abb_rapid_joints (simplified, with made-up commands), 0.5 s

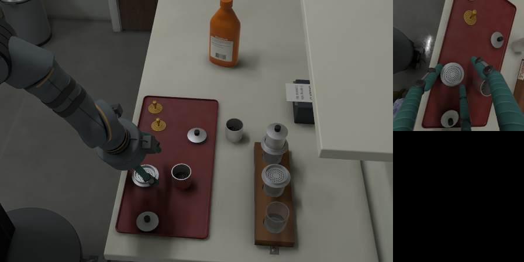R joints 98 -106 60 92 48 27 -18, 502 8 41, 20 35 -91, 47 79 40, 80. Torso joints 815. Camera 673 -662 979, -5 64 -76, 100 7 0
MoveAbsJ [97.8,-106.2,59.6,91.6,48.1,26.7,-17.9], v10, fine, tool0;
g_MoveTo 79.7;
Set_torso [815.3];

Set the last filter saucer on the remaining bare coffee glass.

MoveAbsJ [98.1,-106.8,60.7,90.7,49.2,26.2,-18.6], v20, fine, tool0;
g_MoveTo 24.5;
